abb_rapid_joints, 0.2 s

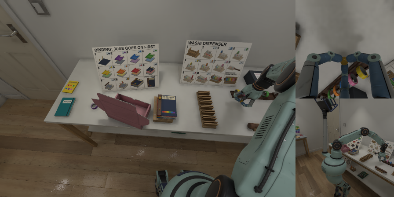R joints 39 54 70 6 50 -47, 469 -399 47, 0 0 -100, 100 7 0, 13, tips 0 -15 132, 12 6 132, -13 8 132. Torso joints 287. Base. Head 0 56. Camera 43 209 726, 56 0 -83, -1 -100 0
MoveAbsJ [39.1,54.1,70.1,6.2,50.3,-46.8], vmax, fine, tool0;
g_MoveTo 13.0;
Set_thumb [0.0,-15.5,131.9];
Set_index [11.6,6.2,131.9];
Set_middle [-12.9,7.5,132.4];
Set_torso [286.7];
Set_base [0.0,0.0,0.0];
Set_head [-0.4,56.2];

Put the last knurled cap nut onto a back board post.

MoveAbsJ [37.9,49.7,77.0,6.4,46.5,-50.7], vmax, fine, tool0;
g_MoveTo 0.0;
Set_thumb [0.0,-12.9,130.2];
Set_index [7.6,4.7,129.3];
Set_middle [-7.8,4.6,129.0];
Set_base [-0.2,0.1,0.0];
Set_head [-0.3,56.1];
